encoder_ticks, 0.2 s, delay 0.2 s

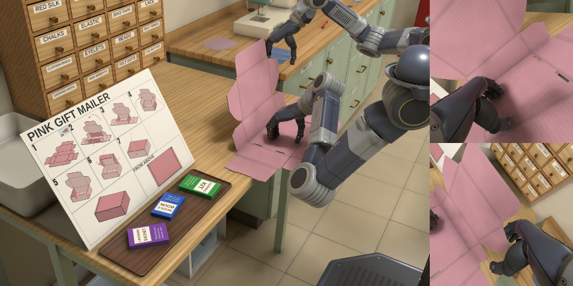R joints 33 75 -54 90 59 -96 19, 545 -144 982, -10 -5 -99, 92 39 -11, 60, tips 15 9 124, 21 84 125, 4 84 126, -12 85 122, -28 87 109. L joints 24 38 -76 113 7 -101 60, 424 33 817, -1 0 -100, -100 -1 1, 55, tips 16 -11 124, 21 -82 125, 4 -82 125, -12 -83 122, -28 -85 109. Torso joints 497. Base. Camera -26 1155 1554, 45 -71 -54, -84 -54 0
2427,2897,1430,3075,2724,960,2264,60,15,9,124,21,84,125,4,84,126,-12,85,122,-28,87,109,2316,2481,1181,3338,2127,902,2729,55,16,-11,124,21,-82,125,4,-82,125,-12,-83,122,-28,-85,109,497,0,0,2048

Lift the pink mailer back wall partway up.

2535,2816,1475,3247,2817,949,2134,59,15,9,124,22,83,125,4,84,126,-12,85,122,-27,87,109,2316,2479,1183,3326,2138,905,2726,59,15,-11,124,20,-85,126,5,-85,126,-12,-83,122,-28,-86,110,496,0,0,2048
